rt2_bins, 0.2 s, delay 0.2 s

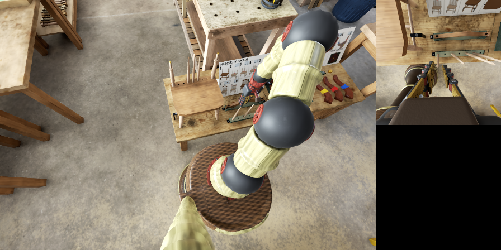R 456 -299 299, 0 0 -100, 0 -100 0, 24. Base. Camera 32 174 1236, 35 -8 -93, -23 -97 0

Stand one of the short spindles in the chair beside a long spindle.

0 128 130 120 126 129 130 209 128 128 128
